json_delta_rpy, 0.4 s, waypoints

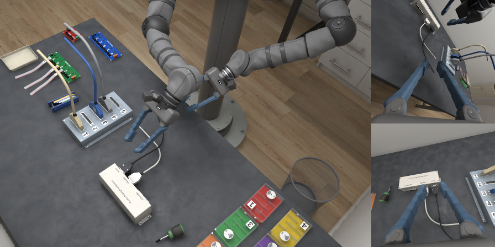R 790 -279 144, 56 -52 -64, -68 -73 0, 37. L 569 -136 91, 59 -71 -38, -38 -66 65, 22. Camera 1351 -134 1073, -58 0 -82, -11 99 8

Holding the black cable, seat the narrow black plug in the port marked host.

{"done": true}
